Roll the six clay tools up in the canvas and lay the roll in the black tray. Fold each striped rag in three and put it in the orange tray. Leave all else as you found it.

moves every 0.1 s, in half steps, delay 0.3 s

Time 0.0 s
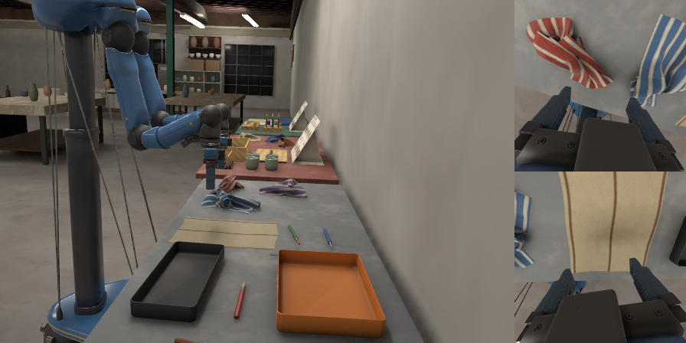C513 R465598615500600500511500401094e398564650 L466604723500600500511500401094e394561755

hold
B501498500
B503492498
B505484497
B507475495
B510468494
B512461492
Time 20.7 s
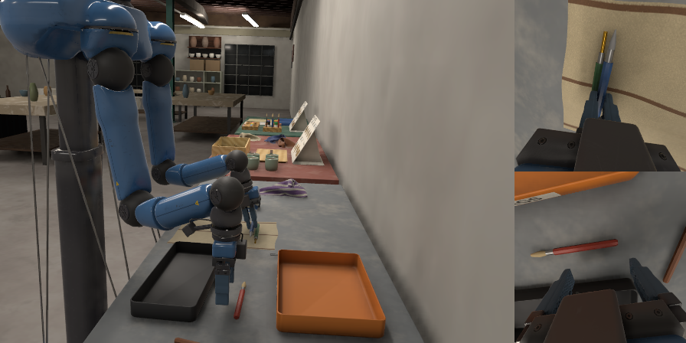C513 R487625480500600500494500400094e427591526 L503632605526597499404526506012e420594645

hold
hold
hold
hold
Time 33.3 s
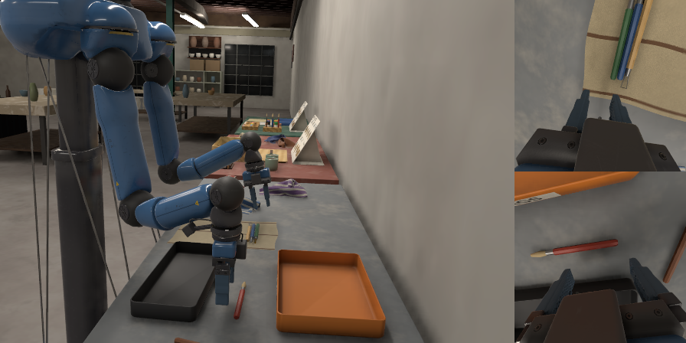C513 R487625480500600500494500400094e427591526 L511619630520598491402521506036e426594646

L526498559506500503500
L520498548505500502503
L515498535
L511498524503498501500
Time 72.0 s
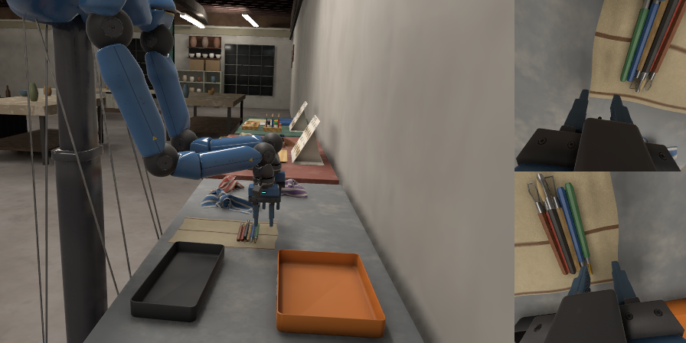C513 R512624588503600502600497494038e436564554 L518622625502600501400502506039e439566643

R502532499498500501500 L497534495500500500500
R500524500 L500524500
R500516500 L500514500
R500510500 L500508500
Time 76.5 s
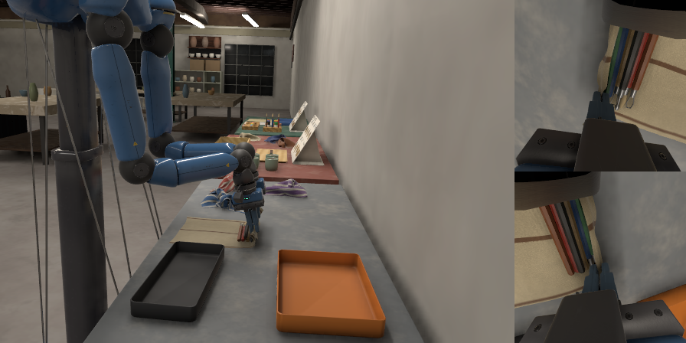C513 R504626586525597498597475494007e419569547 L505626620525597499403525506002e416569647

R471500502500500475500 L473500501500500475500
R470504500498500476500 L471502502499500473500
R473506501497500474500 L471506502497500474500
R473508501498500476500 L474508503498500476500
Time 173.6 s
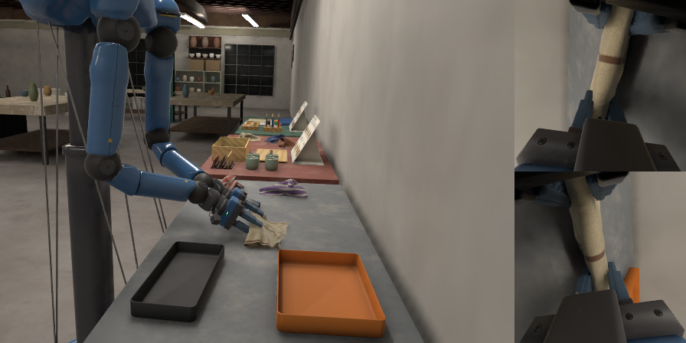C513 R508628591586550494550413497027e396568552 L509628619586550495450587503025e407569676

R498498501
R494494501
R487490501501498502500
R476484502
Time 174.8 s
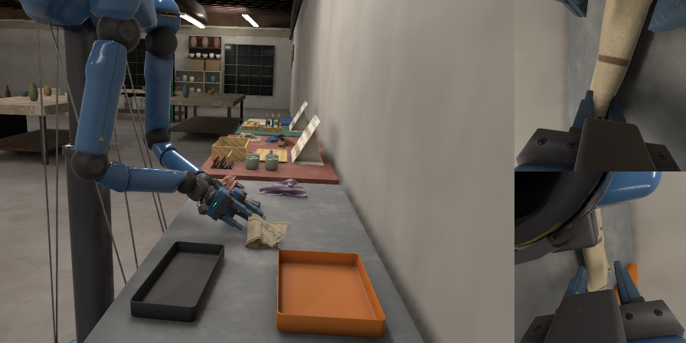C513 R497621592585552495552415497046e389566545 L509628619586550495450586504024e406569676

hold
hold
hold
R504492500500500504503 L504494498498500496500
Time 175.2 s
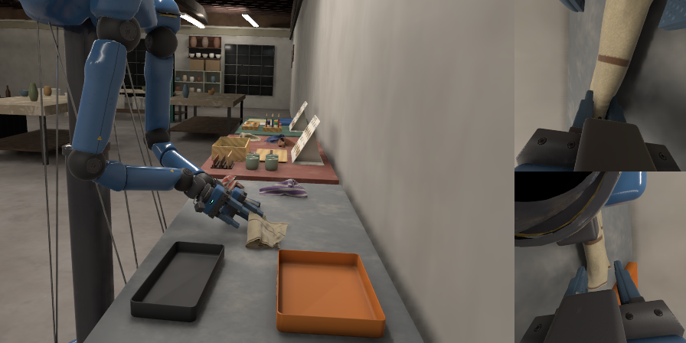C513 R494619592585553495553415497046e388566543 L509628619586550495450586504024e406569676

R506484499500500512508 L506488499497500490500
R509476500501502518500 L509482500498500485500
R510470501502502524513 L511480499499500482500
R512466500501500527500 L515476498498500480500
R515466498501498527505 L515476498498500480500
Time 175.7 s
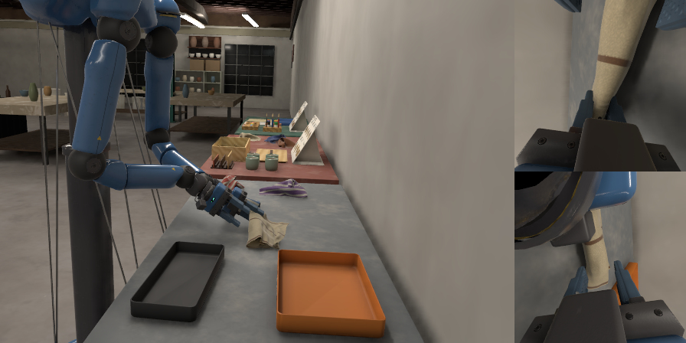C513 R495618592582556495556417497046e388566544 L510627619588547495453588503024e406569676

R519468501502500529500 L515476498498500480500
R522472502502500529506 L515476498498500480500
R523474501501500527500 L516476500498500480500
R526476502501500527505 L516478500498500480500
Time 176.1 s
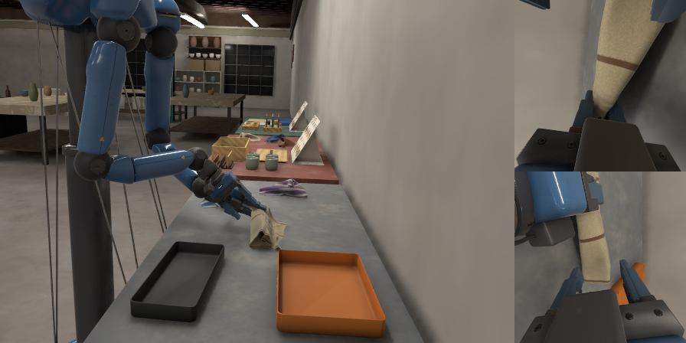C513 R498611592570571496571430496064e391567549 L513622619594534494466594502024e407569675

R521482500501500522500 L511484499498500485500
R509492500 L504492500
L500496500
hold
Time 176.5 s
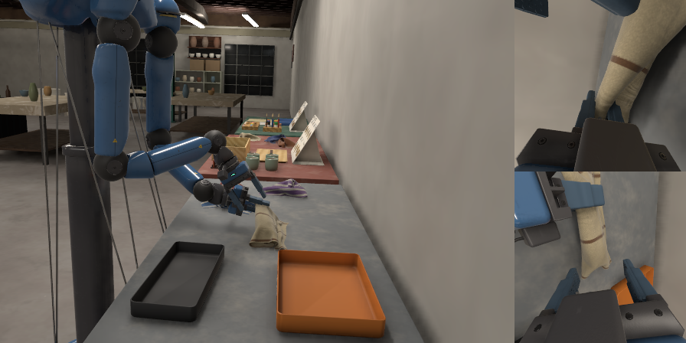C513 R503605592553585497584447495075e402569558 L516617619598520494480598501019e409569673

hold
hold
hold
hold
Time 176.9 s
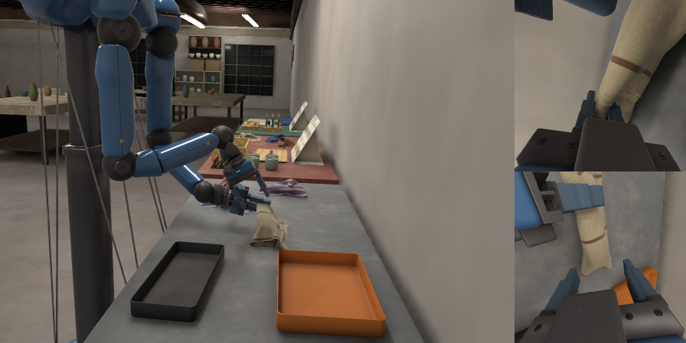C513 R504604592549587497587451495075e405569559 L517616619598517494483599501019e409569673

hold
hold
hold
R501500497500500504506 L497502499500500504500
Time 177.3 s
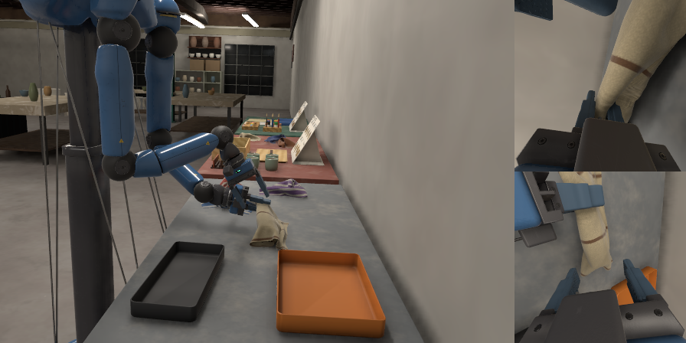C513 R504604592549587497587451495075e405569559 L517616619598517494483599501019e409569673

R502500495501500506497 L494508501501500511500
R503500489500500509500 L488514502501500518500
R504502486500500512484 L483520502502500524500
R506502485501500513500 L483520502501500527500
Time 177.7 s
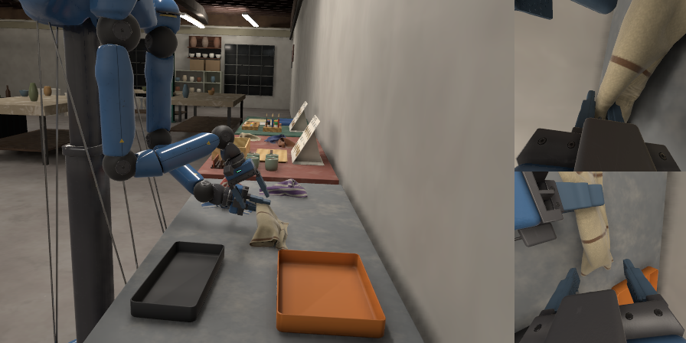C513 R505604592548588497588452495075e406569560 L516616619598520494481598501019e409569673

R504504486501500513488 L482520501501500527500
R505504488501500513500 L482522501501500527500
R504502491501500513494 L483522502502500529500
R505502493501500513500 L483520502502500529500
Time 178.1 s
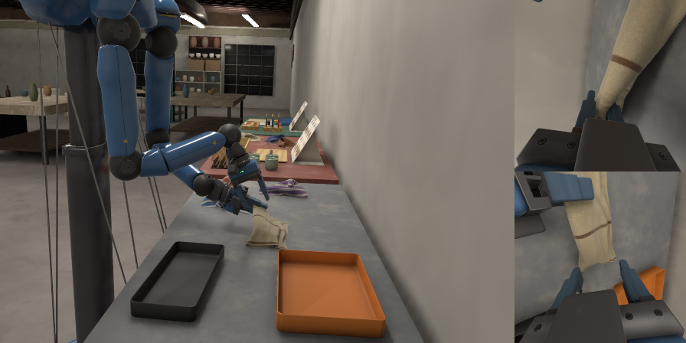C513 R505605589539592498592461495057e409569561 L513621619593537494463593502019e407569675

R506502494501500511496 L482520501502500529500
R507502496501500511500 L485520502501500527500
R506502499500500512500 L487518501500500525500
R505502502500500509500 L487516501501498522500
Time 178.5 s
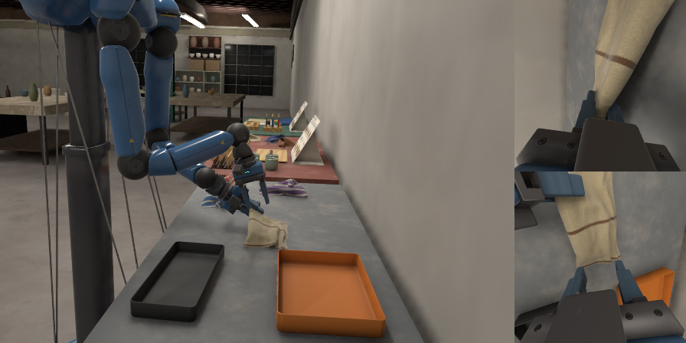C513 R507605587530595498595470495046e415569563 L509626619583556495444583504019e406569676

R504502500501500506496 L491512500501500518500
R504502498500500504500 L493510499501500513500
R502500499499500503500 L495506498501500511510
L498502501501500506507
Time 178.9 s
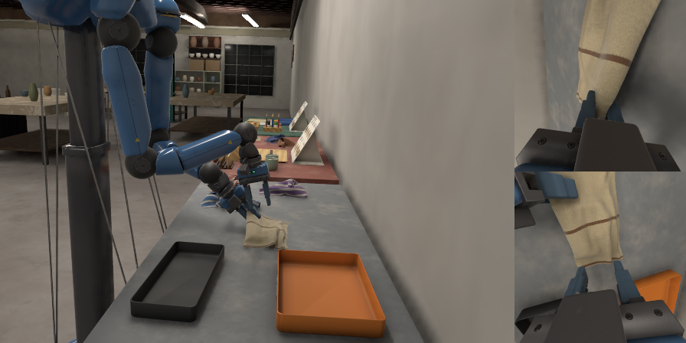C513 R508606586523597499597477495042e420569564 L506629620571570496430571504019e407569675

L503496501500500504518
L503494501501500506500
L504490500500500509518
R504502500501500502500 L498478501502500515500
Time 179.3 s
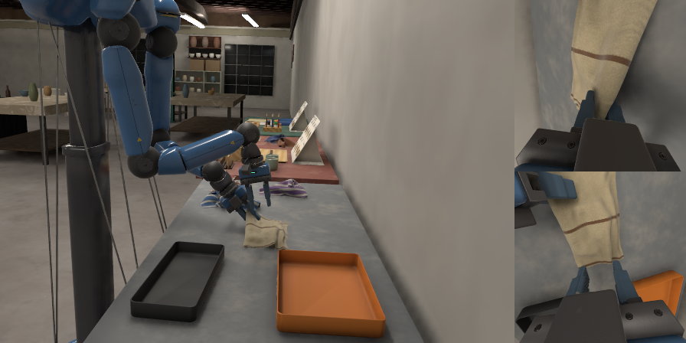C513 R508606586521598499598479495042e422568565 L505631620566575496425566504028e408569673

R507504501500500504497 L489462501502500520500
R512504500500500504500 L479452500502500524500
R513506499500500504500 L479450500501500527497
R518510499501500506500 L500456500502498529500
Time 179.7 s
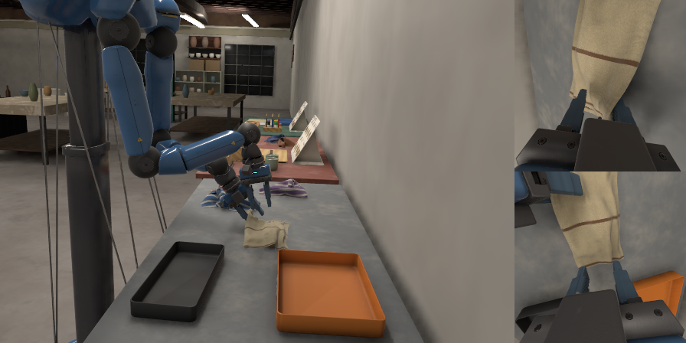C513 R509607586520598499598480494042e422568565 L505627620559581497419559505045e409569672

R522512499500500509497 L522462499503498530494
R526512497499500507500 L537466498502500533500
R526514497499500507500 L544472496502500533497
R526518497500500509500 L549486498502500529500
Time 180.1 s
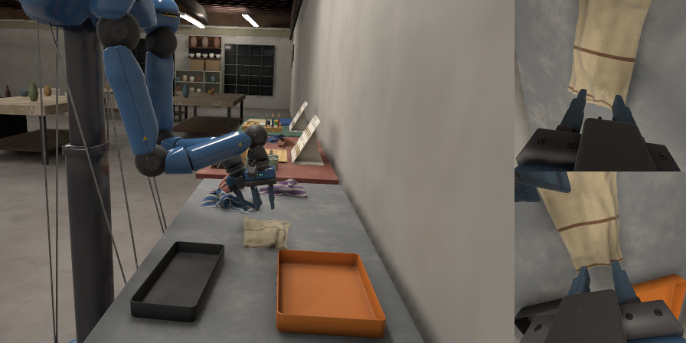C513 R512608586516599499599484494036e427567566 L504616620541591498409541505040e413569669

R527520499501500511497 L551500497501500527500
R525518500501500511500 L549512498502500524500
R522516499500500509500 L546520497502500520497
R520516498501500506500 L539520497502500515500
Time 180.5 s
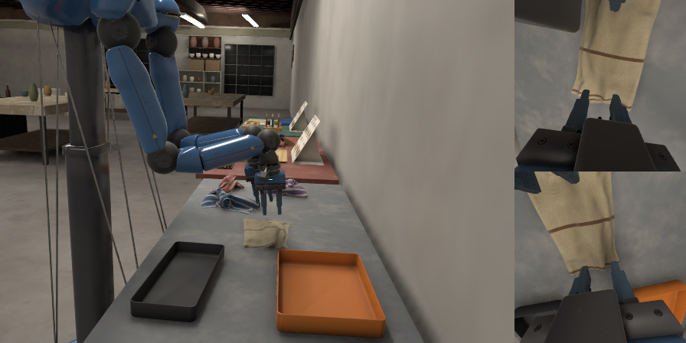C513 R518612586509600499599491494033e435565567 L514612619519598499402519506036e431567659

R515512498500500504500 L531514499501500511500
R511508499500500504500 L522510499500500509500
R507506501 L515506498499500507500
L509502500
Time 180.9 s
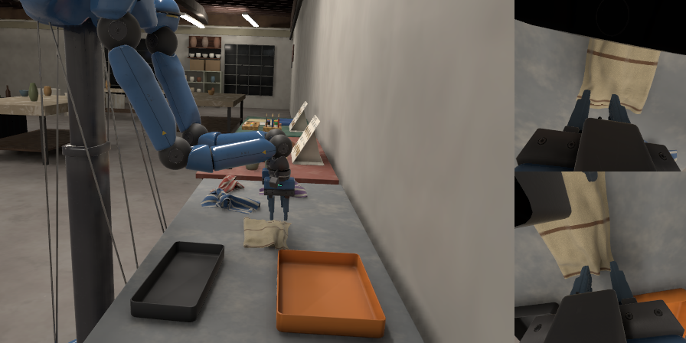C513 R523616585502600500600498494033e443562568 L523616618504600500400504506033e447562653

hold
hold
hold
hold
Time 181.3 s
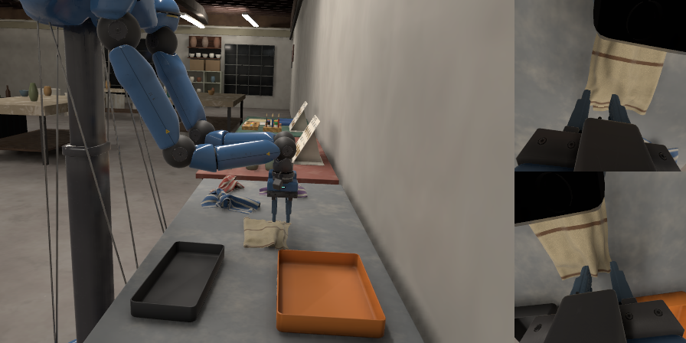C513 R525617585500600500600500494033e446560569 L527617618500600500400500506033e453559651

hold
L499500498
R501500497 L501500497
hold
L500500500
hold
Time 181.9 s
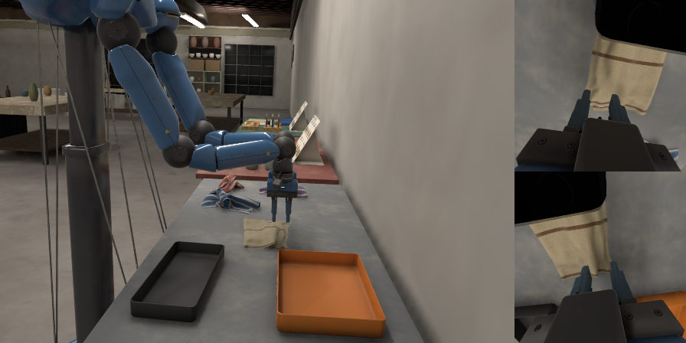C513 R525617585500600500600500494033e446560569 L526617618500600500400500506033e453559651

hold
R500506496500500500497 L504506507500500500497
R502516487500500500495 L509516516500500500494
R504526477 L514526525
R505532472 L517532532500500500492
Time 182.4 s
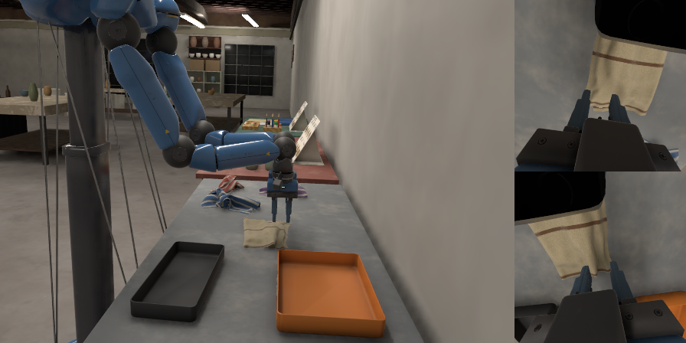C513 R525618585501600500600499495033e446560569 L527618618500600500400500506033e453559651

R506532474 L517532532
R504530475500500500496 L514530529
R503530480 L511530524
R501528486 L510528518
